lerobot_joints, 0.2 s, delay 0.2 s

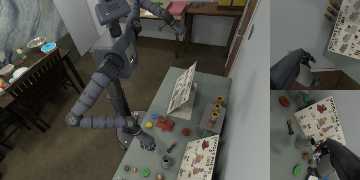R joints -50 50 13 127 2 -51 30, 312 -448 983, 2 -41 -91, 100 5 0, 31, tips 15 15 124, 15 78 125, 7 44 74, -10 40 66, -21 39 59. L joints 47 110 -51 138 67 -42 8, 399 399 1241, 22 36 -91, -85 53 0, 32, tips 15 -15 124, 15 -79 126, 6 -43 74, -10 -41 66, -22 -39 59. Torso joints 909. Base. Camera 489 -782 1963, -31 60 -74, 94 29 -15
{"right_j1.pos": -49.8, "right_j2.pos": 50.4, "right_j3.pos": 12.8, "right_j4.pos": 127.2, "right_j5.pos": 1.6, "right_j6.pos": -50.6, "right_j7.pos": 30.3, "right_grip.pos": 32, "right_thumb_x.pos": 15.1, "right_thumb_y.pos": 15.3, "right_thumb_z.pos": 124.2, "right_index_x.pos": 15.2, "right_index_y.pos": 77.9, "right_index_z.pos": 125.5, "right_middle_x.pos": 6.6, "right_middle_y.pos": 44.0, "right_middle_z.pos": 73.8, "right_ring_x.pos": -9.8, "right_ring_y.pos": 40.0, "right_ring_z.pos": 65.8, "right_little_x.pos": -21.4, "right_little_y.pos": 38.9, "right_little_z.pos": 59.3, "left_j1.pos": 46.8, "left_j2.pos": 110.3, "left_j3.pos": -51.4, "left_j4.pos": 138.0, "left_j5.pos": 67.3, "left_j6.pos": -42.3, "left_j7.pos": 7.5, "left_grip.pos": 33, "left_thumb_x.pos": 15.5, "left_thumb_y.pos": -14.7, "left_thumb_z.pos": 124.4, "left_index_x.pos": 15.0, "left_index_y.pos": -79.3, "left_index_z.pos": 125.8, "left_middle_x.pos": 6.1, "left_middle_y.pos": -43.2, "left_middle_z.pos": 73.7, "left_ring_x.pos": -10.3, "left_ring_y.pos": -40.6, "left_ring_z.pos": 66.1, "left_little_x.pos": -21.6, "left_little_y.pos": -39.3, "left_little_z.pos": 59.5, "t1.pos": 908.7, "forward.pos": 0.0, "left.pos": 0.0, "turn_left.pos": 0.0}

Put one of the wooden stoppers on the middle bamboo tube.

{"right_j1.pos": -52.7, "right_j2.pos": 38.8, "right_j3.pos": 16.0, "right_j4.pos": 120.7, "right_j5.pos": -6.1, "right_j6.pos": -50.4, "right_j7.pos": 37.0, "right_grip.pos": 32, "right_thumb_x.pos": 15.2, "right_thumb_y.pos": 14.9, "right_thumb_z.pos": 124.2, "right_index_x.pos": 15.2, "right_index_y.pos": 78.1, "right_index_z.pos": 125.5, "right_middle_x.pos": 6.6, "right_middle_y.pos": 44.0, "right_middle_z.pos": 74.0, "right_ring_x.pos": -9.8, "right_ring_y.pos": 40.2, "right_ring_z.pos": 65.0, "right_little_x.pos": -20.8, "right_little_y.pos": 39.0, "right_little_z.pos": 58.6, "left_j1.pos": 46.9, "left_j2.pos": 110.2, "left_j3.pos": -51.3, "left_j4.pos": 138.0, "left_j5.pos": 67.5, "left_j6.pos": -42.4, "left_j7.pos": 7.4, "left_grip.pos": 33, "left_thumb_x.pos": 15.8, "left_thumb_y.pos": -14.6, "left_thumb_z.pos": 124.4, "left_index_x.pos": 15.0, "left_index_y.pos": -79.2, "left_index_z.pos": 125.8, "left_middle_x.pos": 6.1, "left_middle_y.pos": -43.3, "left_middle_z.pos": 73.3, "left_ring_x.pos": -10.3, "left_ring_y.pos": -40.6, "left_ring_z.pos": 66.2, "left_little_x.pos": -21.5, "left_little_y.pos": -39.5, "left_little_z.pos": 59.7, "t1.pos": 907.9, "forward.pos": 0.0, "left.pos": 0.0, "turn_left.pos": 0.0}
